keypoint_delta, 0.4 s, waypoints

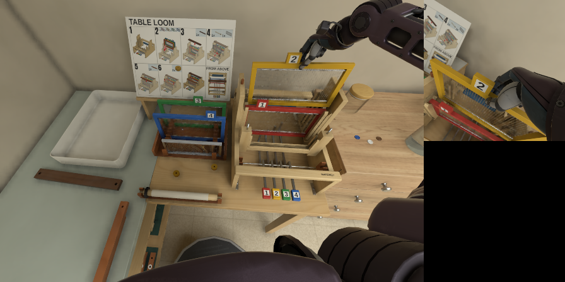R 276 328 510, -25 97 2, 7 0 100, 7, tips 14 29 105, 20 49 105, 6 48 105, -8 36 47, -18 35 43. Base. Head -10 56. Camera 1487, 0 83 56, 100 0 0

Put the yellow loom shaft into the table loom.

R499570497500500508499500494t500515495i499495498m499492496r500500500l500500500 B500500500
